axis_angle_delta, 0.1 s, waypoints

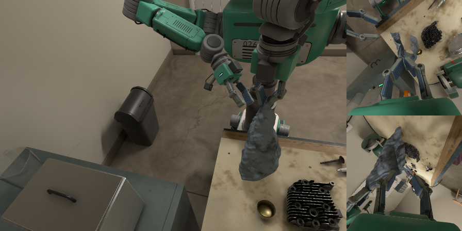R 466 -14 1057, 58 68 -46, -80 35 -49, 40. L 568 50 1172, 0 0 -100, 22 98 0, 3. Base. Camera 951 67 1529, -56 -42 -71, -43 88 -19

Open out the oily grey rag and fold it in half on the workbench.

right position: -0.1 0.7 0.2; rotation: 0.38 -0.92 0.09 1.4
left position: 0.0 -0.1 0.1; rotation: 0.87 0.22 -0.44 0.1; gripper: 0.0
base: 0.0 0.0 0.0
